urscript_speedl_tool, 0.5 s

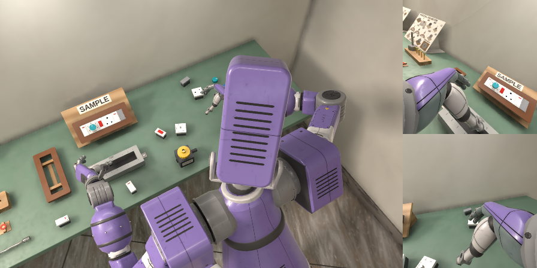R 1 1106 844, -65 76 -3, -9 -4 99, 85, tips 15 -3 124, 24 97 126, 6 97 125, -10 40 66. L -409 1090 561, 14 62 77, 99 -1 -17, 87, tips 15 5 125, 21 -98 126, 4 -98 126, -13 -99 122. Base. Camera 1210, -2 85 53, 100 2 0

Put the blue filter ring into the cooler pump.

speedl(in_tool([-0.168, 0.104, -0.119, -0.26, 0.22, 0.25]), a=5) # right
rq_move(29) # right
set_thumb([0.000, 0.000, 0.000]) # right
set_index([0.000, 0.000, 0.000]) # right
set_middle([0.000, 0.000, 0.000]) # right
set_ring([0.000, 0.000, 0.000]) # right
speedl(in_tool([-0.008, -0.124, -0.040, 0.31, -0.10, -0.28]), a=5) # left
rq_move(23) # left
set_thumb([0.000, 0.000, 0.000]) # left
set_index([0.000, 0.000, 0.000]) # left
set_middle([0.000, 0.000, 0.000]) # left
set_ring([0.000, 0.000, 0.000]) # left
set_base([0.000, 0.000, 0.000])
